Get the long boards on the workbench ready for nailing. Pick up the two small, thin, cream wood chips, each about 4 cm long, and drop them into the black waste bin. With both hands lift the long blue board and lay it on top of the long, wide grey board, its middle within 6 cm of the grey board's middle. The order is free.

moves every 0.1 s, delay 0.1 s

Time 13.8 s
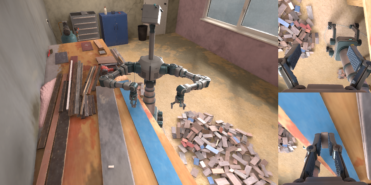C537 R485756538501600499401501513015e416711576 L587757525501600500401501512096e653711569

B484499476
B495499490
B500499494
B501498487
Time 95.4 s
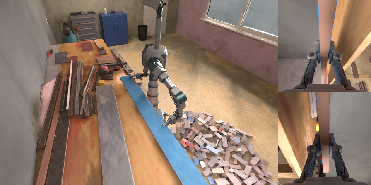C537 R470783699407501462499400500014e525717765 L556784496425502434502600501014e582709506

R483498490 L472492486499503502500
R478498486500500503500 L464492481499503502500
R475497484500501503500 L459491479499504501500
R474497484500501503500 L457491478
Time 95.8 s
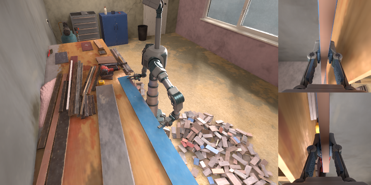C537 R460783692406502465498400499014e523721763 L540783487423504437504600501014e573705500

R474497483499501503500 L456491478499504502500
R475497483500501503500e488513491 L457491478499504502500
R475496483500501503500 L457490479500504501500
R475497483500501503500 L457490479
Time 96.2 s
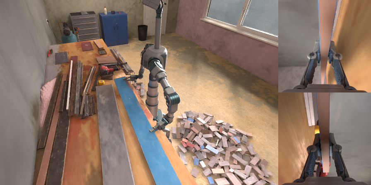C537 R450782685405504468496400499014e520725760 L524783477421505439505600502014e566702495

R475496484499501503500 L457490479499504502500
R475496483 L458490479499504502500
R475496483500500503500 L458490478500503502500
R476497484500501503500 L458490479500503502500
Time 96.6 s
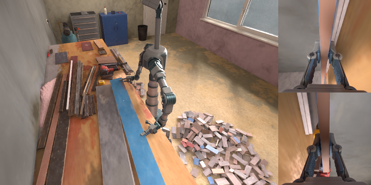C537 R436781675404506472494400498014e514733753 L502782465418507443508600502014e556698491

R477498485500501503500 L459490480500503502500
R478500487500500502500 L463492483500503501500
R479503490500500501500e485509486 L469496486500502500500
R482506493500499501500 L476500491500501500500
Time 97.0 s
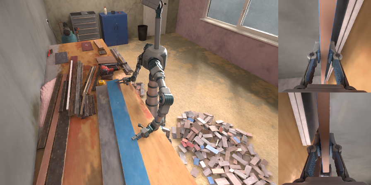C537 R427782669404509474491400498014e510737748 L487783457417510445511599502014e553699491

R486509497500499501500 L484502496500501500500
R492510500500498501500 L491503499500500500500
R497509501500498502500 L495502501500500501500
R499507502500500499510 L498504501500500502510
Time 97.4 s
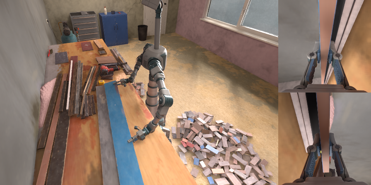C537 R421787667404513475487401497014e506739744 L480788455417514446515599503014e552704492

R501505502501500500506 L500503501500500502506
R501504502501499501512 L502503502500500500509
R501501501 L502502502
R501500501500500501512 L502501502500500500506
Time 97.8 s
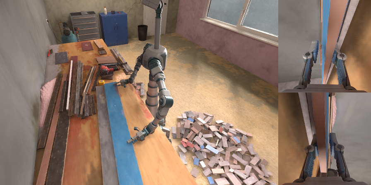C537 R421790667404514475486401496024e505740742 L479790455417513446513599503027e553708494

R501502501 L501500501
R502502501500500500509 L502501502500500500507
R501501501 L502500502
R501501502
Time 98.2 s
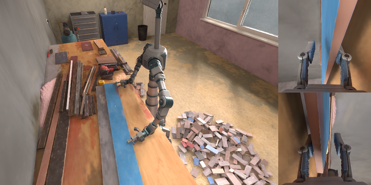C537 R421791667404514475487401496043e505741741 L479791455416512446512599503042e554711495

R501501501 L501501501
L501501500
hold
hold
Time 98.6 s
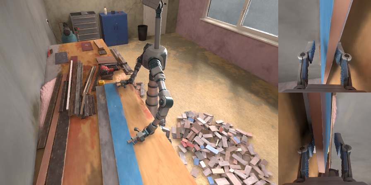C537 R421792667404514475487401496042e505741741 L479792455417513446513599503042e554711495

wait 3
R502498501 L502497502
L502496503
hold
hold
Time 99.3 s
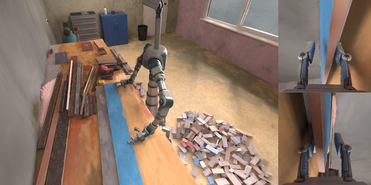C537 R421791667404514475487401496042e506741741 L480792455417513446513599503042e554711495

L501498500
hold
R504498502 L504498502
R508498503 L508498503
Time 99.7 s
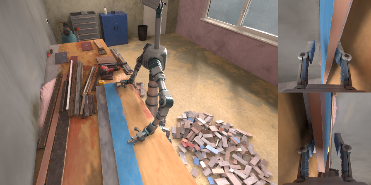C537 R421791667404514475487401496042e506741741 L480792455417513446513599503042e554711495

R515499505 L515498505
R522499507 L522498506
R525498508 L526497505500500499500
R525498508500500499460 L526497502501499498460
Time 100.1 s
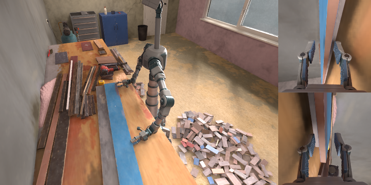C537 R429791669404514475486401496042e509740744 L487792457417513446514599503042e556709495

R519497506501500496460 L523497494501499497460
R513496504502500494460 L518496485501500495460
R505495502502500493468 L512496477502500492500
R499495500502500492500e493492506 L506495473502500491500
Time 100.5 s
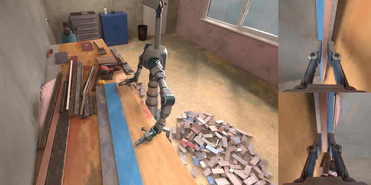C537 R436790672406521475479402494004e513737748 L496791452418520446520598505001e556703493

R493495498501500493500 L499495477502500493500
R489496498501500495500 L493496483502500496500
R485497497 L487497488501500498500
R482498496 L483497492
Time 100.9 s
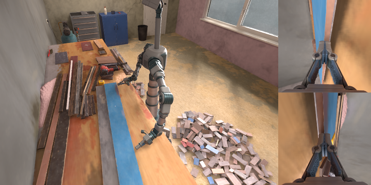C537 R432789670408530476471405492000e510735750 L495790443420529448529595508000e552698490

R481499495 L481498495
R478499495500500500500 L479498496
R479500495 L476498495
R481499495 L477498494
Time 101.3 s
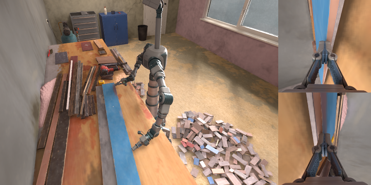C537 R424789668408530476471405492000e506737746 L488790440420529447530595508000e551699490

R486499496 L481498495
R490499497 L485498497
R494499499 L490498498
hold
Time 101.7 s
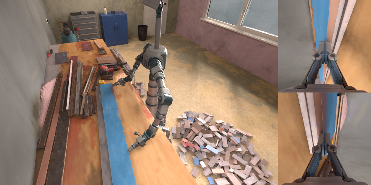C537 R418789666408531476471405492000e502738744 L481790438420529447530595508000e550702491

R501499501
hold
hold
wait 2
R505496502500500499514 L504495502500500499514
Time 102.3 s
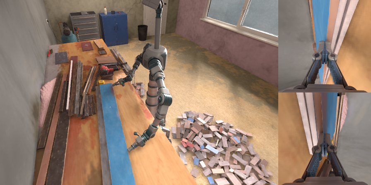C537 R418789666408531476470405492000e502738744 L480790438420529447530595508000e550702491

R510492504500500498500 L509491503
R517485506501500497500 L517485506501500497500
R523479507502500495540e502483517 L523478508501500495540
R525471508502500493540e500477520 L525470508502500493540
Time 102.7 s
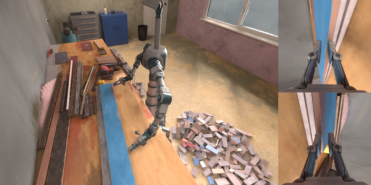C537 R422786668409534476468406491014e504735747 L484787439421532448532594509014e548695489

R524466508502500492540 L525466508502500491540
R521467507502500492540 L521466508502500491540e457453502
R517472505502500493537 L517470506502500493537e468463505
R511480503501500495500 L512478503501500496500
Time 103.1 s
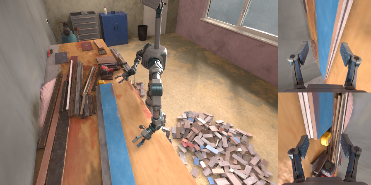C537 R432773671414545477457411488078e504725756 L494774443426544449544589512078e530672487

R506488502501500497500 L507488501500500498500
L504495500
hold
R500498501 L501498501500500500500
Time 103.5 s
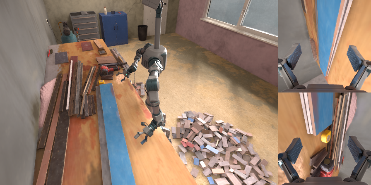C537 R436767671416550478452414486095e504721758 L498768443428547449548587513096e524665488

hold
hold
hold
hold
hold
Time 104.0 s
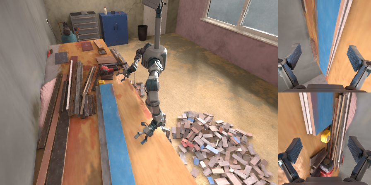C537 R435767671416550478452413486095e504721758 L498768443428547449548587513096e524665488

hold
hold
hold
hold
hold
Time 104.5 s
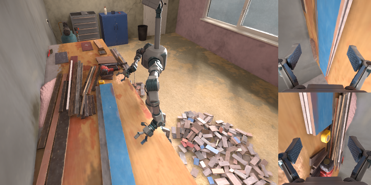C537 R435767671416550478452413486095e504721758 L498768443428547449548587513096e524665488

hold
hold
hold
hold
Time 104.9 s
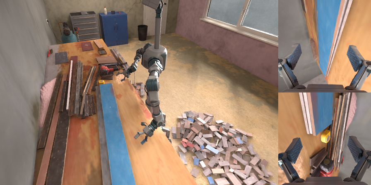C537 R435767671416550478452413486095e504721758 L498768443428547449548587513096e524665488

hold
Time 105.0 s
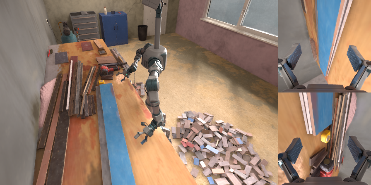C537 R435767671416550478452413486095e504721758 L498768443428547449548587513096e524665488

hold
hold
hold
hold
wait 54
done
